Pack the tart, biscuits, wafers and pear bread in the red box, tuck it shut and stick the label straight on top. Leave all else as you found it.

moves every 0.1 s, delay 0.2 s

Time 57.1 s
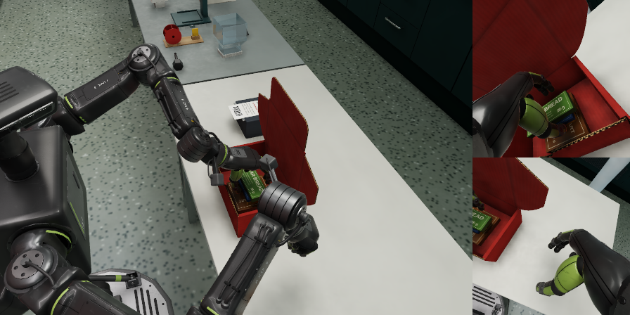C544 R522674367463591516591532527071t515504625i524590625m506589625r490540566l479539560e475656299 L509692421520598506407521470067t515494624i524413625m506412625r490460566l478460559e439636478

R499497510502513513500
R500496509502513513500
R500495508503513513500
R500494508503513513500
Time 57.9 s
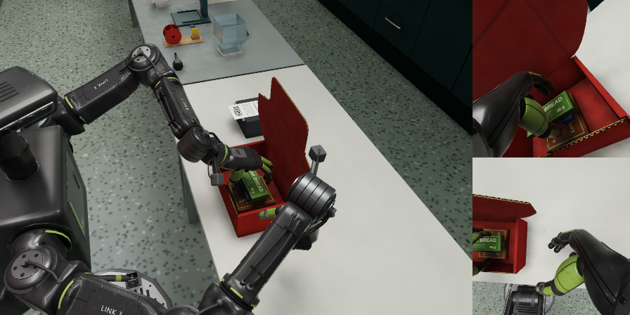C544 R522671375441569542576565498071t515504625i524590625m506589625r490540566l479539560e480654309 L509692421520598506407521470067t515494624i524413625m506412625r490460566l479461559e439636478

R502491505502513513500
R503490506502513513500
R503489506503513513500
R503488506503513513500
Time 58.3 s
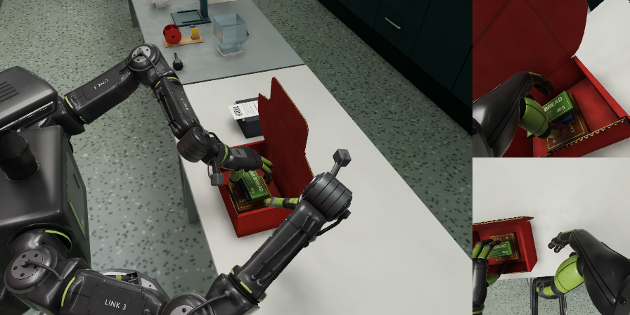C544 R524667378439555557560579488071t515504625i524590625m506589625r490540566l479539560e481653314 L509692421520598506407521470067t515494624i524413625m506412625r490460566l479461559e439636478

R503488505502513513500
R502489505502513513500
R502489505503513513500
R503489505503513513500
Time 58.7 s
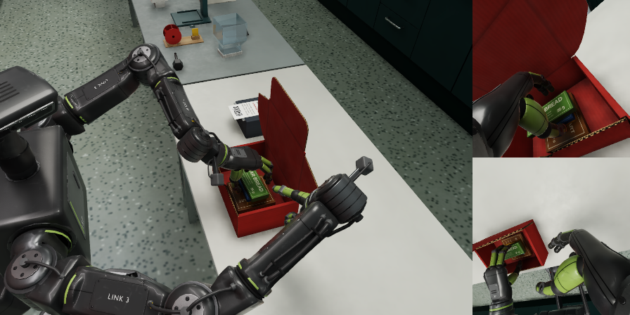C544 R526662381442540571540590481071t515504625i524590625m506589625r490540566l479539560e482652318 L509692421520598506407521470067t515494624i524413625m506412625r490460566l479461559e439636478

R502489505502512512500
R502488505502512512500
R502488505503513513500e500497502
R502489506503513513500e500497501
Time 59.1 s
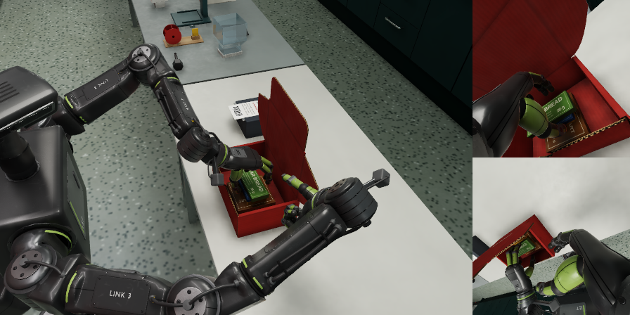C544 R528657384450527583518596479071t515504625i524590625m506589625r490540566l479539560e483651320 L509692421520598506407521470067t515494624i524413625m506412625r490460566l479461559e439636478

R502489506503513513500
R502489506503513513500
R501488505503513513500
R501488506502513513500
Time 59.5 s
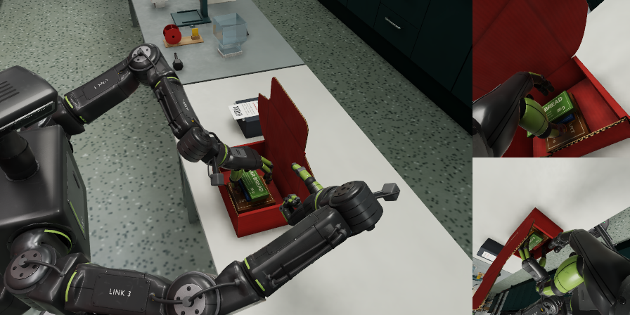C544 R530652386464514592494598483071t515504625i524590625m506589625r490540566l479539560e483650321 L509692421520598506407521470067t515494624i524413625m506412625r490460566l479461559e439636478

R502489508502513513500
R505490515503513513500
R509493524503512512500
R511496530502509509500
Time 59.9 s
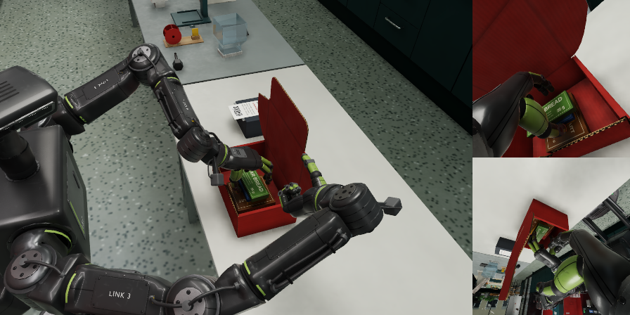C544 R532647389481505598472596490071t515504625i524590625m506589625r490540566l479539560e483651320 L509692421520598506407521470067t515494624i524413625m506412625r490460566l479461559e439636478

R510500529501505505500
R507501521
R503501510
hold
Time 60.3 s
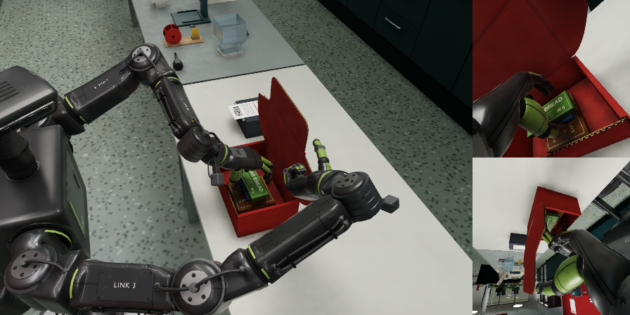C544 R537646400493500600458591497071t515504625i524590625m506589625r490540566l479539560e484650329 L509692421520598506407521470067t515494624i524413625m506412625r490460566l479461559e439636478

hold
hold
hold
hold
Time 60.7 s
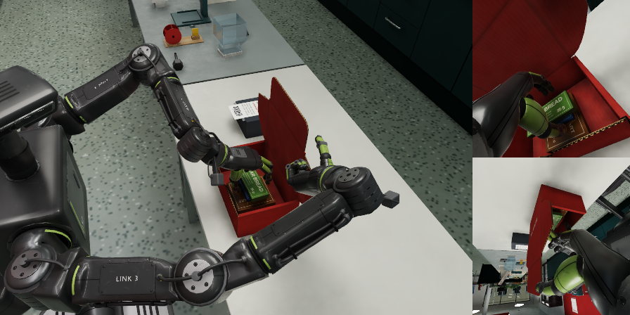C544 R538647402494500600458591497071t515504625i524590625m506589625r490540566l479539560e485650331 L509692421520598506407521470067t515494624i524413625m506412625r490460566l479461559e439636478

L499499502
L499499503
hold
hold
hold
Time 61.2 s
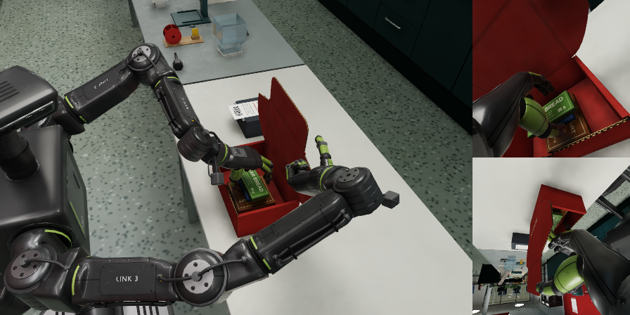C544 R538647403494500600458591497071t515504625i524590625m506589625r490540566l479539560e485650331 L509692422520598506407521470067t515494624i524413625m506412625r490460566l479461559e439636478

R496499511 L496500498
R494499521 L493501495
R492499524 L492501494500501500500
R492499521500501499500 L493501495
R492499514500501495500
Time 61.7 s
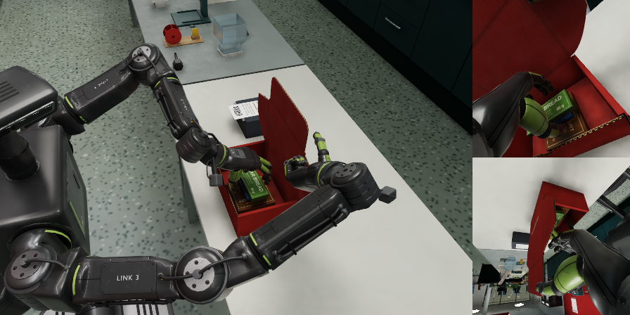C544 R537647407494500600458591497071t515504625i524590625m506589625r490540566l479539560e485650333 L508692421520598506407521470067t515494624i524413625m506412625r490460566l479461559e439636478

R494500507500501490500e498502485
R495501501501501485500 L498499500
R495500498501502482500 Lt500501500
R493501497501503482500
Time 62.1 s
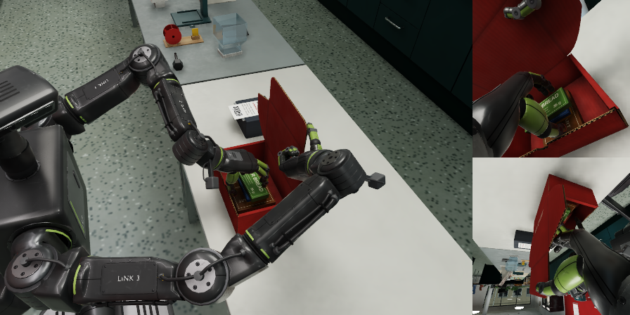C544 R535647413495500600465594498071t515504625i524590625m506589625r490540566l479539560e485651331 L506693419520598506407521471066t515493625i524413625m506412625r490460566l479461559e439636477

R492502497501503482500
R493502496500503481500t498501500 Lt500502499
R493503497499504481500t496501500
R493505497499505481500t495502499 Lt500503499
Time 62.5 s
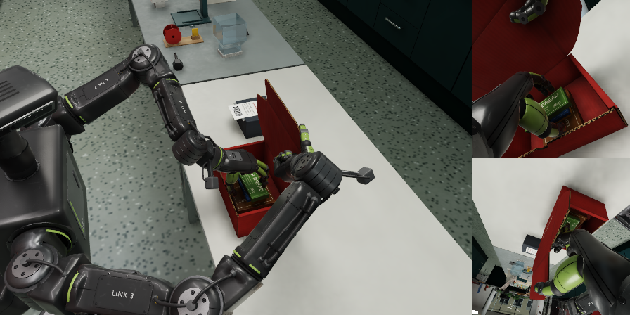C544 R533648412499500600491600500072t518503625i522589625m506589625r490540566l479539560e483654319 L506693419520598506406520471066t515493625i524413625m506412625r490460566l479461559e439636478

R494506497499504481500t493502499 Lt500504500
R494507498499504481500t493503500
R494508499499505480500t492503500i504503500
R494510499498505480500t492504500i504505499
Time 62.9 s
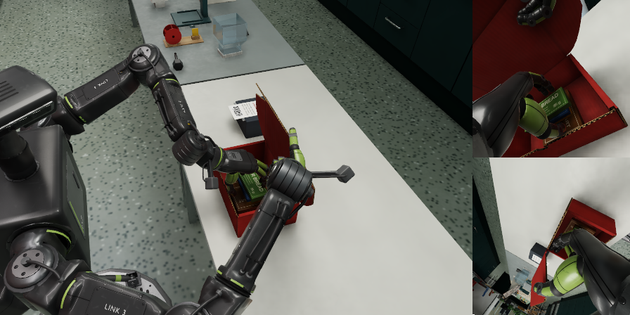C544 R530649411504500600518598499071t519502624i520587625m506589625r490540566l479539560e480657310 L506693419520598506407521471066t515493624i524413625m506412625r490460566l479461559e439636478

R495512499497505481500t492504500i505506500
R495515500497505482500t492504500i506507500
R495519501498505484500i506508500e493504487
R495523502499503494500i505508499 Lt501503500
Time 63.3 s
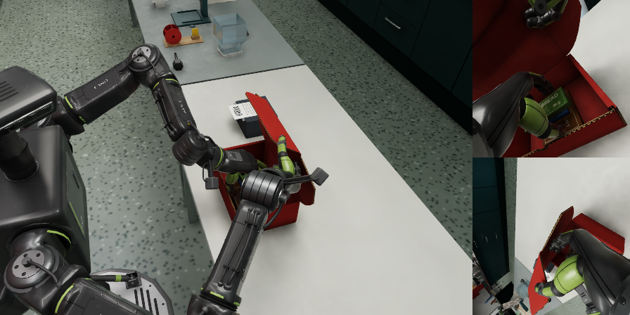C544 R529653409511500599544590496070t516503624i522585625m506589625r490540566l479539560e477659302 L506693419520598506406521471067t515494624i524413625m506412625r490460566l479461559e439636478

R496526502500501504500t494503500i503509499
R498526503500501512500i502508499
R498521503501500515500
R499510500t499504500i498500500m500499500
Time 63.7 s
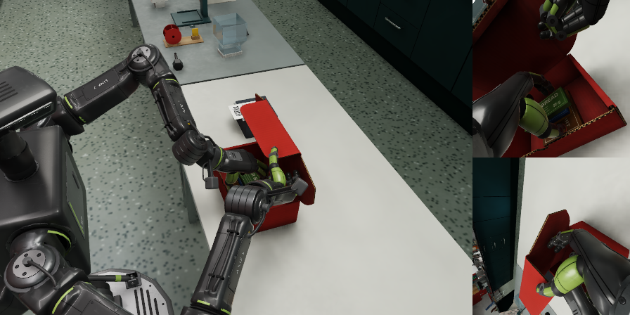C544 R527662409515499599552585493073t514502624i527590625m506589625r490540566l479539560e475662298 L506693419519598506406520471067t515495624i524413625m506412625r490460566l479461559e439636478

R501499494499500501500t502507501i496494501m500497500r500500499l500500499 Lt500501500
R503487486t503513501i496491501m500495500r500500497l500500497
R504479480t503517501i498490501m500494500l501500497
R504477481500500501500t502500500i499500500m500503500r500500501l500500501
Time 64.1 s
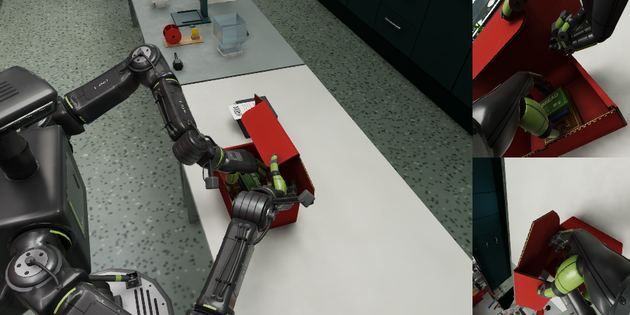C544 R527666408514499599541591495075t512501624i526593625m506588625r490540566l479539559e475663298 L506693419519598506406520471068t516495624i524413625m506412625r490460566l479461559e439636478

R503481485500500502500l500500502
R501488492500500502500t501492499 Lt500501500
Rt500497499l500500501
R499498501
